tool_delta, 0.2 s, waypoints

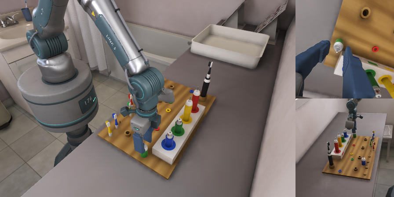R -4 532 392, 0 100 1, 49 -1 87, 38. Camera 616, 0 65 76, 100 0 0

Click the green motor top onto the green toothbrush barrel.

R500500542500500500500
